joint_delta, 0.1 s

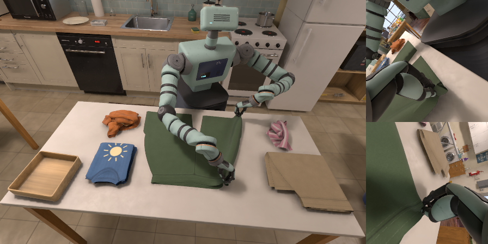R joints 67 39 -28 61 90 -77 -30, 701 -216 867, 27 -14 -95, 44 90 0, 0, tips 13 41 101, 19 48 105, 4 46 104. L joints 62 54 -50 120 128 -88 -23, 363 82 872, -1 0 -100, 49 87 -1, 0, tips 12 -30 105, 18 -41 105, 2 -41 105. Torso joints 187. Base. Camera 1013 -549 1610, -66 28 -70, 36 93 2

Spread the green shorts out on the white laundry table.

R500500500499500500499500t504523486i497480490m500492496 L504500500501503500504500t505462479i497523487m502511494
